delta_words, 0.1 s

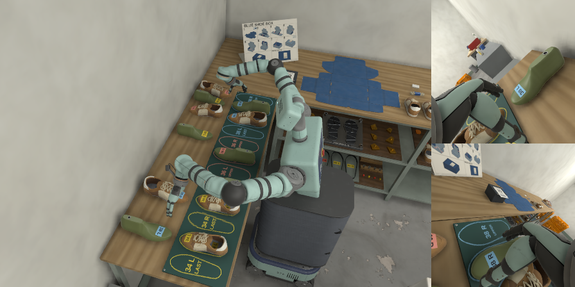R 143 1230 1649, -3 98 17, 98 0 21, 81, tips 13 -8 104, 18 86 105, 4 87 106. L -174 1228 815, -9 100 2, 28 0 96, 81, tips 13 10 104, 18 -88 105, 3 -88 106. Base. Camera 1348, 1 72 70, 100 -1 0

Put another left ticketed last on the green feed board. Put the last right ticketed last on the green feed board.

R left 43 away 13 tipaway 3 ccw 18 tipleft 1t500500501i500500500m500500500 L left 39 down 1 near 17 tipaway 1 tipleft 5t500500500i500500500m500500500 B500500500
